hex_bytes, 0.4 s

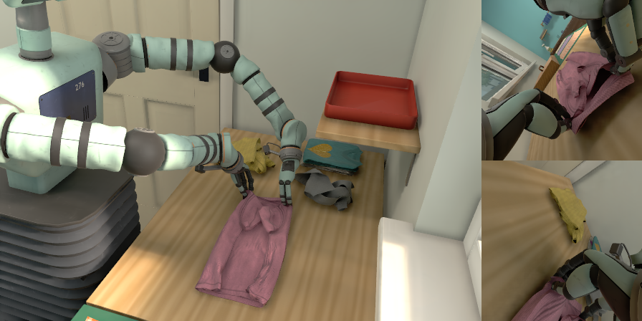R 32 685 951, 28 94 -22, 38 10 92, 0, tips 13 34 103, 18 47 106, 3 46 105. L 148 685 915, 12 96 -24, 21 21 95, 0, tips 14 -36 103, 19 -47 105, 3 -47 105. Base. Camera 723, 1 52 86, 100 -2 0

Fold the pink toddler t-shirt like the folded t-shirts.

7EA7DB7BB7E8808809FFF8008008008008008008008008007F77D27C37F17E37F6FFF800800800800800800800800800800800800
